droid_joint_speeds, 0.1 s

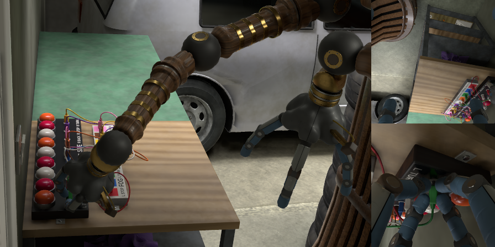R joints -11 74 -103 41 55 -88 76, 841 27 55, 31 -54 -79, 89 -13 44, 17, tips 0 -18 179, 18 0 179, 0 19 179, -19 0 180. L joints 98 97 -84 143 -75 78 103, 394 368 322, 5 -20 -98, 53 83 -15, 195, tips 0 110 179, 110 0 179, 0 -110 179, -110 0 179. Torso joints 452. Base. Camera 891 1336 885, -23 -88 -42, -97 21 10

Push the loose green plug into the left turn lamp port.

[0.28, 0.01, 0.28, 0.26, 0.23, 0.12, -0.15, 0.99, 0.000, 0.000, 0.000, 0.000, 0.000, 0.000, 0.000, 0.000, 0.000, 0.000, 0.000, 0.000, 0.01, 0.00, 0.00, 0.00, 0.00, 0.00, 0.00, 0.00, 0.000, 0.000, 0.000, 0.000, 0.000, 0.000, 0.000, 0.000, 0.000, 0.000, 0.000, 0.000, 0.000, 0.000, 0.000, 0.00]
